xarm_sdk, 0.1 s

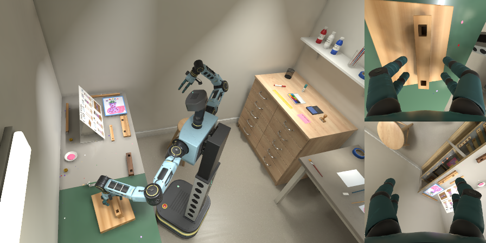R 321 -334 478, 35 0 -94, 0 100 0, 112, tips 19 -66 131, 19 66 131, -19 66 131, -19 -66 131. L 297 547 126, -11 -16 -98, -55 -81 20, 68, tips 19 41 131, 19 -42 131, -19 -42 131, -19 42 131. Base. Camera -297 1052 1589, 28 -65 -70, -86 -50 12
right.set_servo_cartesian([321.2, -334.0, 478.2, 179.7, 20.3, 179.9])
right.set_gripper_position(850)
right.move_thumb(18.6, -65.9, 131.1)
right.move_index(18.6, 65.8, 131.2)
right.move_middle(-18.6, 65.8, 131.2)
right.move_ring(-18.6, -65.8, 131.2)
left.set_servo_cartesian([297.2, 546.6, 125.7, 168.7, 0.0, -34.2])
left.set_gripper_position(515)
left.move_thumb(18.6, 41.5, 131.3)
left.move_index(18.6, -42.4, 131.3)
left.move_middle(-18.6, -42.1, 131.4)
left.move_ring(-18.6, 41.7, 130.9)
base.move(0.0, 0.0, 0.0)

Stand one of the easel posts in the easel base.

right.set_servo_cartesian([321.1, -334.2, 478.3, 179.8, 20.4, 180.0])
right.move_thumb(18.6, -65.8, 131.2)
right.move_index(18.6, 65.7, 131.2)
right.move_middle(-18.6, 65.7, 131.2)
right.move_ring(-18.6, -65.7, 131.2)
left.set_servo_cartesian([300.3, 551.1, 165.4, 168.5, 0.1, -34.2])
left.set_gripper_position(516)
left.move_thumb(18.6, 41.6, 131.3)
left.move_index(18.6, -42.3, 131.4)
left.move_middle(-18.6, -42.0, 131.4)
left.move_ring(-18.6, 42.0, 130.9)
base.move(0.1, -0.2, 0.0)
